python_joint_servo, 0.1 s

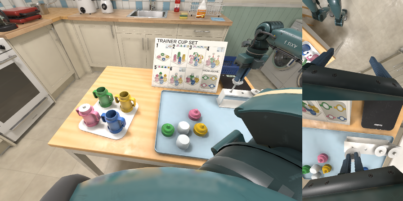R joints 86 99 -84 77 -90 93 -1, 295 -667 179, 0 0 -100, -36 -93 0, 11. L joints 22 109 14 123 -53 108 -142, 262 361 372, 0 0 -100, 0 100 0, 110. Torso joints 345. Base. Head -32 45. Camera 98 -43 525, 60 -37 -71, -53 -85 0
right.servo_j([1.505, 1.719, -1.463, 1.341, -1.569, 1.616, -0.013])
right.gripper.move(0.011)
left.servo_j([0.376, 1.907, 0.241, 2.148, -0.934, 1.882, -2.485])
left.gripper.move(0.110)
torso.move(0.345)
base.move(0.000, 0.000, 0.000)
head.move(-0.554, 0.787)

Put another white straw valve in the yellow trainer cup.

right.servo_j([1.534, 1.701, -1.364, 1.338, -1.604, 1.741, -0.001])
right.gripper.move(0.000)
